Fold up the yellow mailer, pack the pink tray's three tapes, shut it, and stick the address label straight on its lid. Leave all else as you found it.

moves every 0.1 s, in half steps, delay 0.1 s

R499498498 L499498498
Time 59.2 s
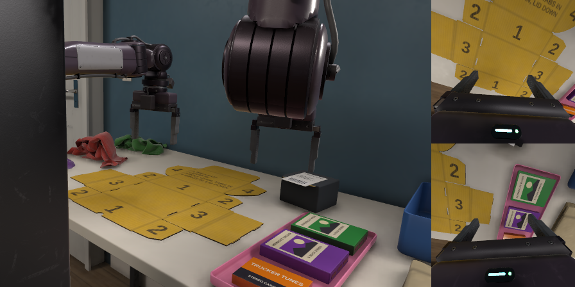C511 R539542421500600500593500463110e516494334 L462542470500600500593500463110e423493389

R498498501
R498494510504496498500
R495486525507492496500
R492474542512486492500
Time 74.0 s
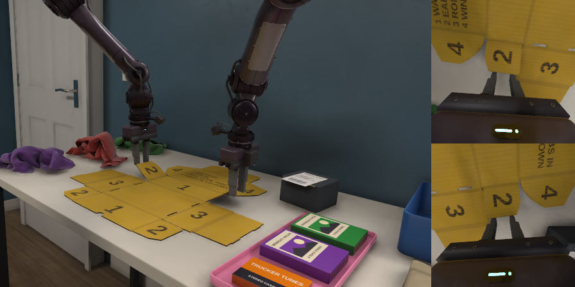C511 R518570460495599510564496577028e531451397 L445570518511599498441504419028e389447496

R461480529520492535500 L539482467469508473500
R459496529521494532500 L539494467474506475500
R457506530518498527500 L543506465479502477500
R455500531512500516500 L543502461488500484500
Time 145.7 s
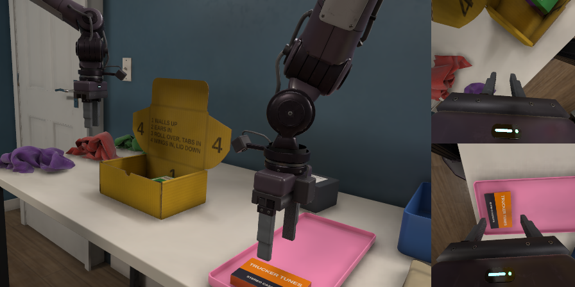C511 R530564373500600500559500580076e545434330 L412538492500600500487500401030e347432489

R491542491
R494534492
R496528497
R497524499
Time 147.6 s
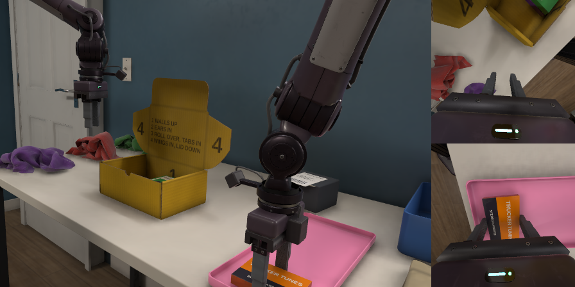C511 R528578372500600500559500581069e545442337 L412538492500600500487500401030e347432489

hold
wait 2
R497454499
R496408502
R492392511
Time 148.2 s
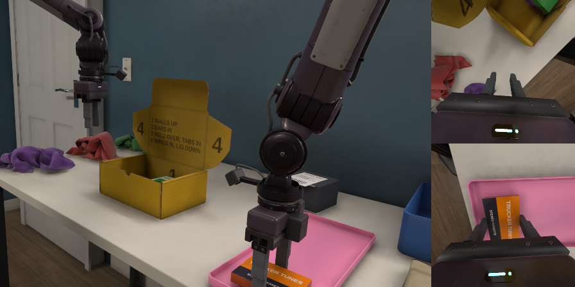C511 R528574372500600500559500581069e545440335 L412538492500600500487500401030e347432489

R482400522500504500500
R466418544500522500500
R454438565498542501500
R446464580498554501500
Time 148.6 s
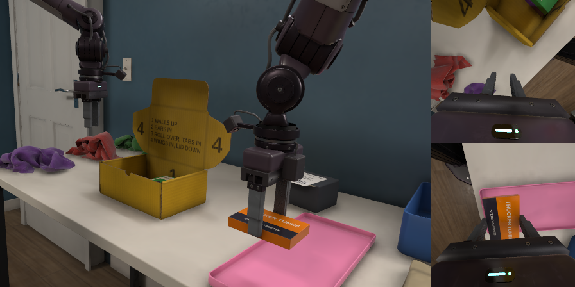C511 R524553377500600501564499576069e544431326 L412538491500600500487500401030e347432489

R440484586500560500500
R436494588500564500500
R437498585500564500500
R437498585500564500500
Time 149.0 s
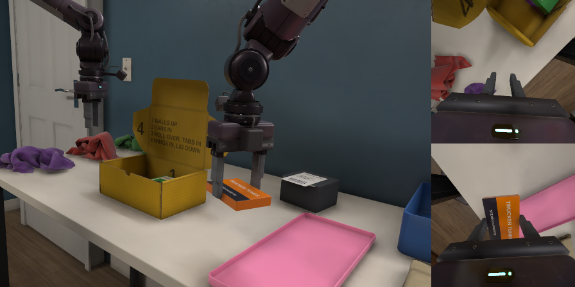C511 R510548398500600500593500536069e548441348 L413538492500600500487500401030e347432489

R437500585500564500500
R438500587500566500500e478542605
R440498586500566500500e472532605
R441498588502564499500e464532598
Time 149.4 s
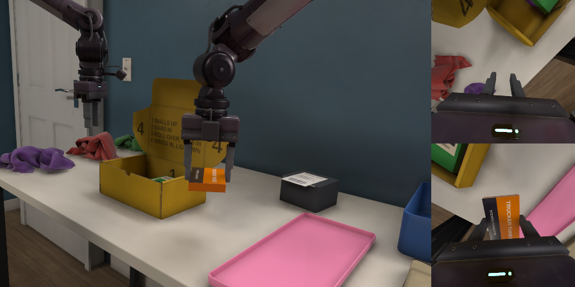C511 R498549415500600500600500494069e545449365 L412538492500600500487500401030e347432489

R440498586502564499500e456534591
R439498584500558500500e449532586
R440498586501550502500e443526582
R440498586501530502500
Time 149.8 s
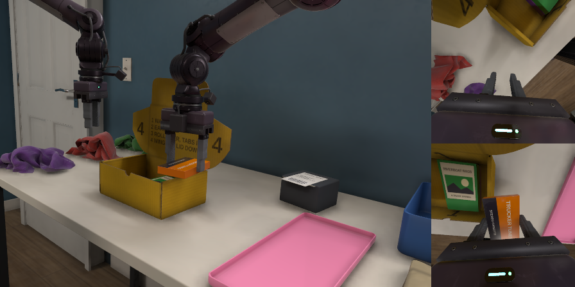C511 R483549437500600500584500446069e532458390 L412538492500600500487500401030e347432489

R440498586502510499500
R441498583
R445498579
R465498546
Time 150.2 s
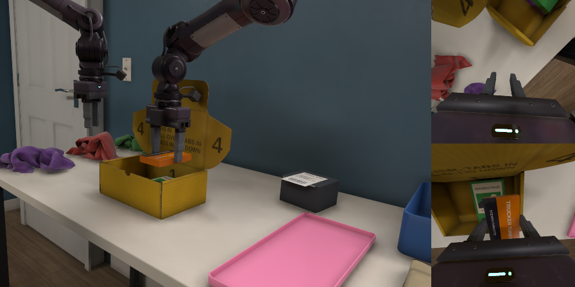C511 R470549457500600500579499439069e516459406 L412538492500600500487500401030e347432489

R490498512
hold
hold
hold
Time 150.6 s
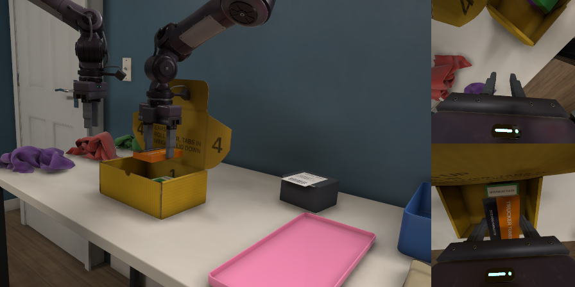C511 R467549460500600500579500439069e515459407 L412538492500600500487500401030e347432489

hold
R501526502500502500500
R504554504
R508572503e475516504
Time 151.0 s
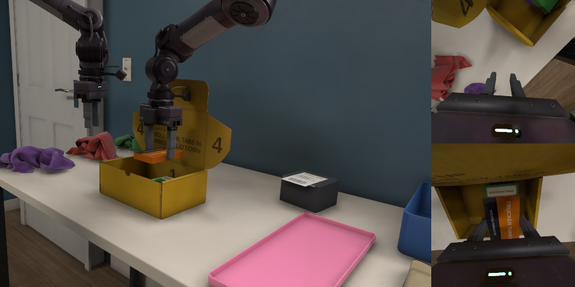C511 R468553461500600500579499438069e513461407 L412538492500600500487500401030e347432489

R505574502
R502560499
R501536497501500502512
R501514497
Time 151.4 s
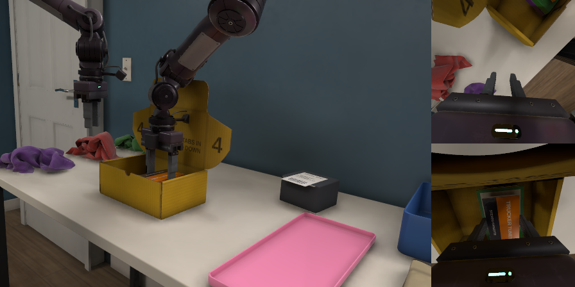C511 R469566462500600500579500438069e508464408 L412538492500600500487500401030e347432489

R503508496500500500500
hold
hold
hold
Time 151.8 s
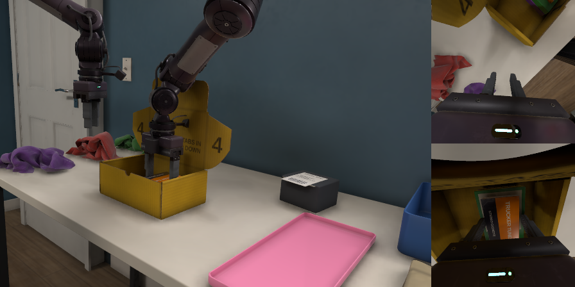C511 R469569462500600500579500438081e507465408 L412538492500600500487500401030e348432489

hold
hold
hold
hold
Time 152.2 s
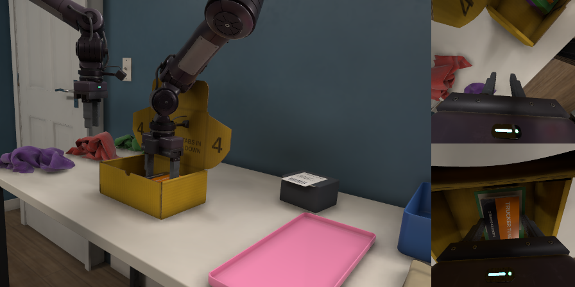C511 R469569462500600500579500438081e508465408 L412538492500600500487500401030e347432489

hold
hold
hold
R500496496
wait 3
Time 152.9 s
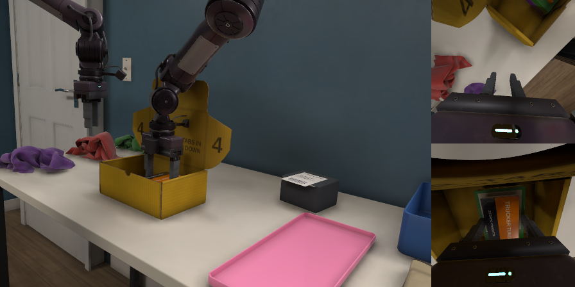C511 R469568462500600500579500438081e508465407 L412538492500600500487500401030e347432489

R501464497
R501428497
R501414497e530468507
R500416496
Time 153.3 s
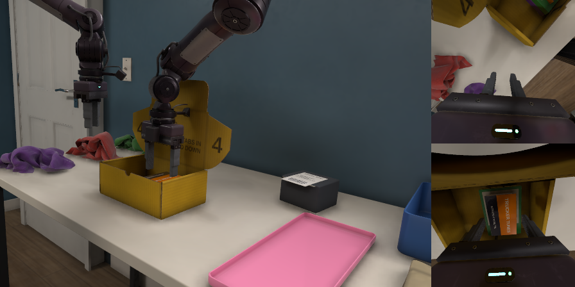C511 R469556462500600500579500438081e513461407 L412538492500600500487500401030e347432489

R501414497
R501422497e515466513
R499452498e509472513
R501484497
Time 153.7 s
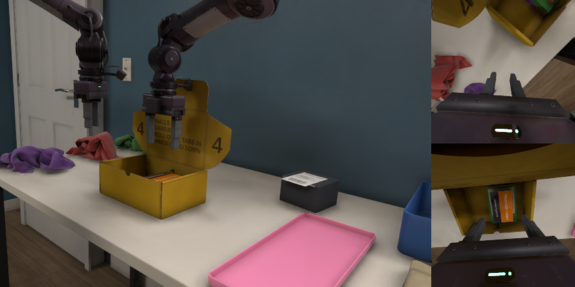C511 R469541462500600500579500438081e517455409 L412538492500600500487500401030e347432489

R500498496
hold
B499500500
B492500500
B478501500
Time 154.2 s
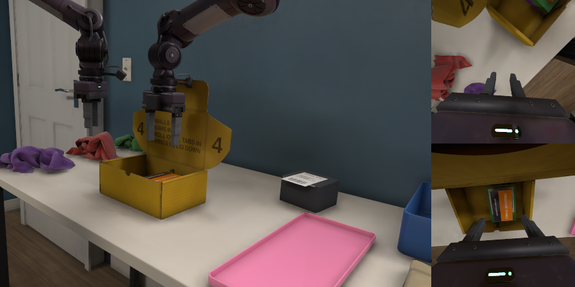C511 R469541462500600500579500438081e517454409 L412538492500600500487500401030e347432489

B463501500
B451502500
B445502500
B444502500
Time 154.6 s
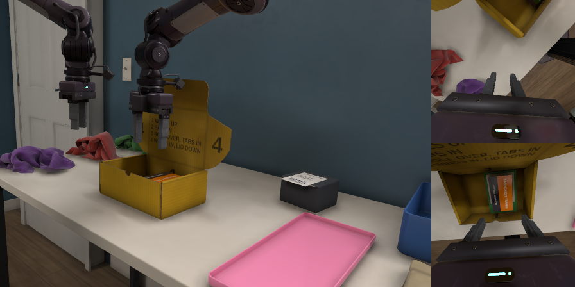C511 R457541448500600500579500438081e504455393 L401538479500600500487500401030e333432472

B449501500
B458501500
B471501500
B486501500
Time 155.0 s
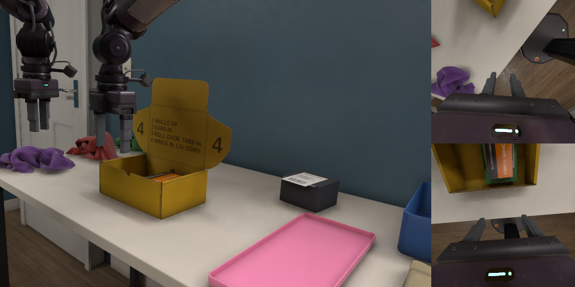C511 R444540432500600500579500438081e493454381 L387538462501600500487500401030e324432460

hold
hold
hold
hold
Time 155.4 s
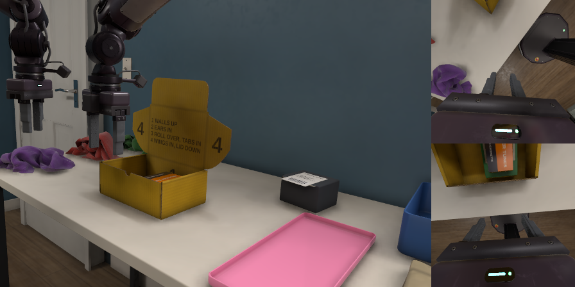C511 R443541431500600499579500438081e491454378 L387539462500600500487500401030e322433458

hold
hold
hold
hold
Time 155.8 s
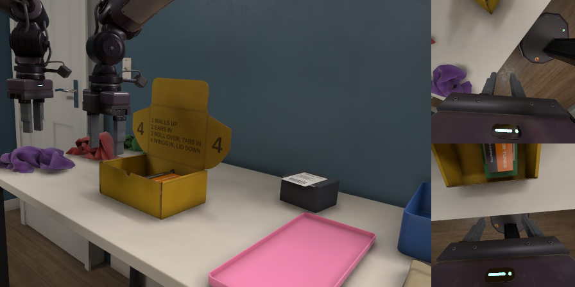C511 R442541430500600500579500438081e491455378 L386538461500600500487500401030e321432458

R503500501
hold
R500506496e498506501 L500504496e503508501
R499518494e498520501 L497518495e503522501
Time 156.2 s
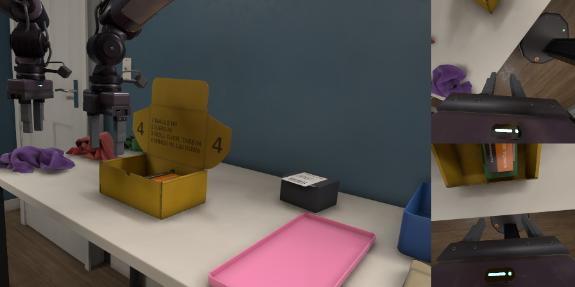C511 R443541431500600500579500438081e491454378 L386538461500600500487500401030e321432458

R499532494e496534502 L498532496e503536501
R501538497e497538504 L499538498e503540501
R500530500e499534503 L501530497e503534501
R501514497 L501514497e503520501
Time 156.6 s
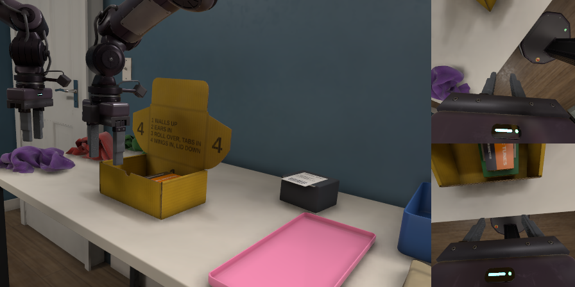C511 R443549430500600500579500438081e491463378 L386546461500600500487500401030e321440458

hold
L500498496
hold
hold
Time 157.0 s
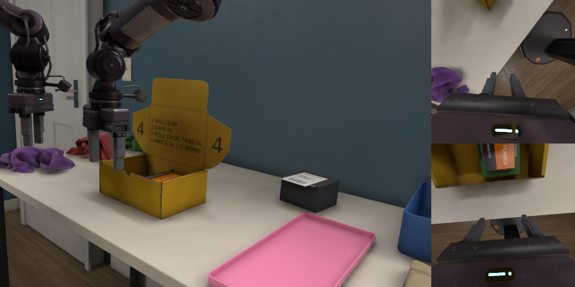C511 R443549430500600500579500438081e491463378 L386547461500600500487500401030e321441457

R539480503e526464503 L524482517500508500500
R577458506500500500460e551430499 L547466537500514500500
R592448506500496500460e553422494 L557458543500516500500
R589452503500488500460e545432487 L556460541498518501500
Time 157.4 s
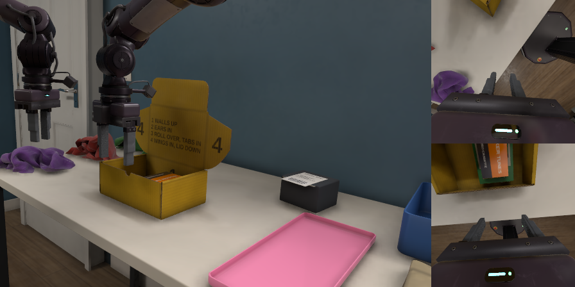C511 R450545431500600500579500438081e497456378 L390543465501600500482500402030e324441460

R579456501500468500500e537444484 L552460541498518501500
R568460502499446503500e529450486 L552460541500516500500
R564460504499436503460e522440491 L552458541500516500500
R566460503500436500470e518440491 L552460541500518500500e561484523
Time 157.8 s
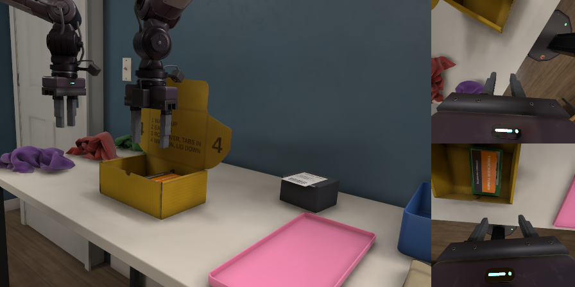C511 R470535433499600499594501465053e507439374 L404534476500600499467499405030e337440466

R566462503500436500500e514440493 L554460542501518502500e567474523
R568464502501436502500e508438494 L554460542501516502500e569464522
R570464506501436502500 L554466542500516500500e572458518
R566466512500436500500 L554470547500516500500e576460514
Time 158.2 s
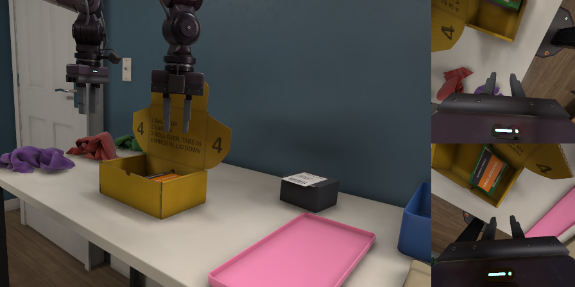C511 R485527434498600499599502513030e510426371 L416525486499600498455498411030e351433470

R563472522500436500500 L554476549500518500500e580462509
R561476532500436500500 L554482549500518500500e586464502
R556484541500436500500 L553486552500514500500e589482496
R552492550501438502500 L554490554500512500500e592496492
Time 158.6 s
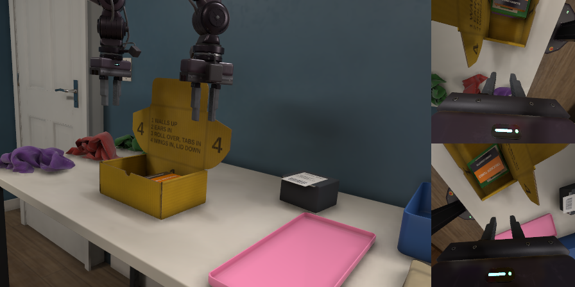C511 R499521441498600498582502557030e507421375 L428521497498600498444497417030e367426471

R547498559501456502500 L552498550500510500500
R545502563500476500500 L548502548500506500500
R529504544499488498500 L530502530
R511496517 L512496510502502499500
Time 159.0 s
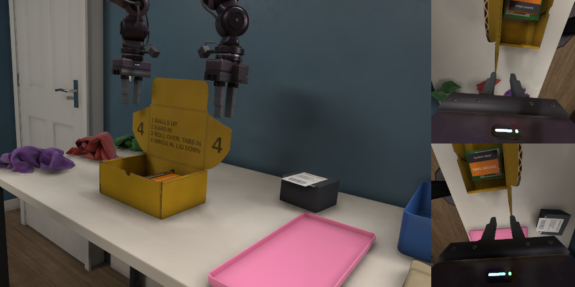C511 R509521454497600497562504578030e494424387 L439521509498600497439496421030e385427467

R500496496502500499500
hold
hold
hold
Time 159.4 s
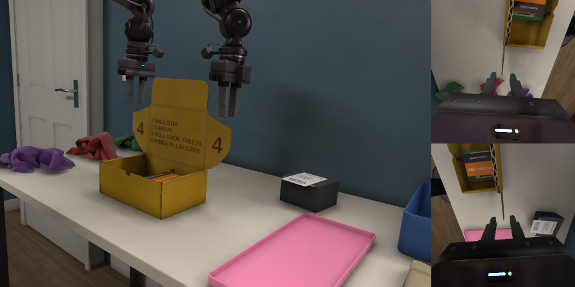C511 R510521455498600498561503579030e494424387 L440521510498600497438497422030e385427467

hold
R501502493 L499500494
hold
hold
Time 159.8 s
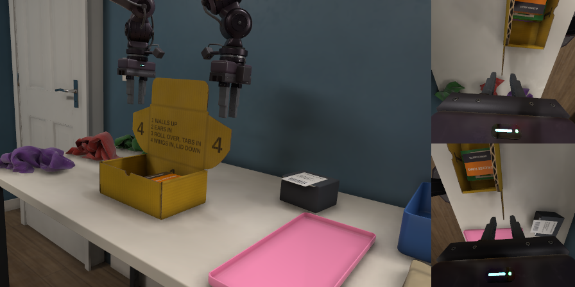C511 R510521455498600497561503579030e494425387 L440521510498600497438497421030e385427467

R497512490 L497512495499498503500
R500532491498502501500 L500532496
R501548493 L502548495498500501500
R499550494498500501495 L497552495500500500495
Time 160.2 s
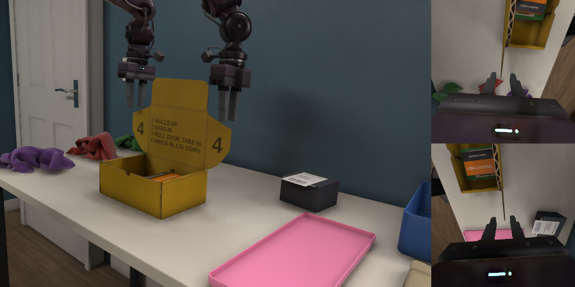C511 R510526454498600497562504578030e492429388 L440526509497600497439496421030e389432466

R498532492 L496532496
hold
L496496493500500500500
R497496490503500501495 L498496492500500500495
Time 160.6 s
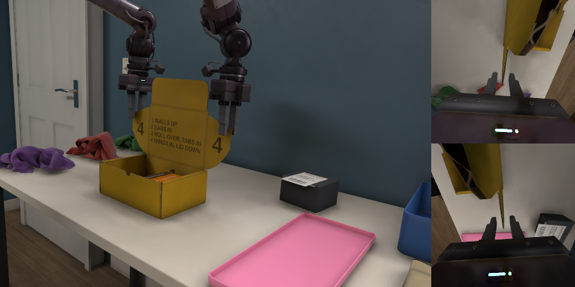C511 R510532455498600496562505578025e491432389 L440532510497600496439495421025e389434465

hold
R501500493500500500495 L497498495500500500495
hold
R497498495500500500495 L496498496500500500495
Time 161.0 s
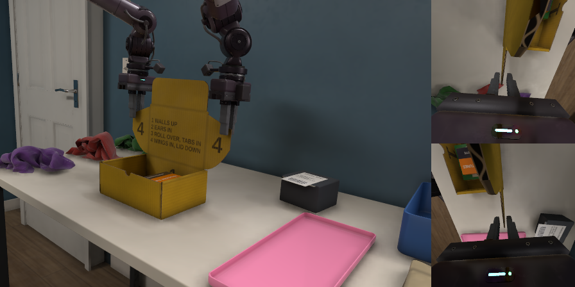C511 R510532454497600497562504578015e492432389 L440532509497600496439495421015e389434465

hold
R498498492500502500497 L496498493500500500497
hold
R498498492500500500497 L499498494500500500497
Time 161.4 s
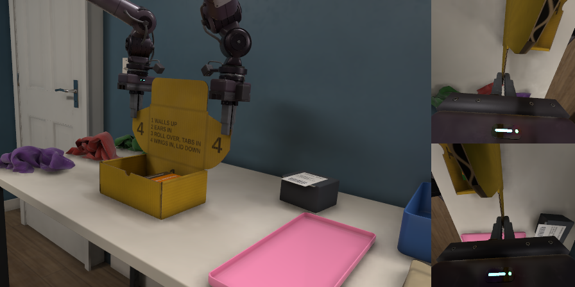C511 R510532455497600497562505578004e492432389 L440532509497600496439495421005e389434465

hold
R496498493500502500500 L498498492500498500500
R494498487500510500500 L494496487501488502500
R489498483499522498500 L491496482501476502500
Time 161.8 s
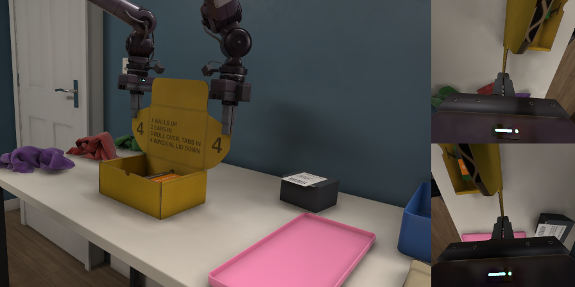C511 R510532454497600496564505577002e492432388 L440532509497600496440495420002e388434466

R482498478499536498505 L488496475501462502505
R474498475497550499500 L485496465501450502500
R467496474497562499500 L486496458502438504500
R461498475497570499500 L491496455502430504500e482500504
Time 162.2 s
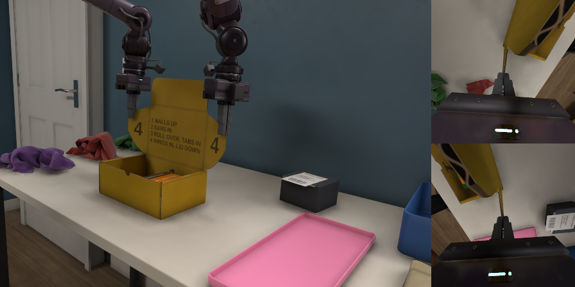C511 R506531451498600497584504554002e498432384 L437531504497600497469496405002e380435468

R456498479497574499500 L497496453502426504500e487494502
R454498485497578499500 L502496450502424504500e499494503
R454498494497578499500e490506507 L509496451500422504500e503502496
R453498501497576499500e483502515 L514496453501422502500e508518498
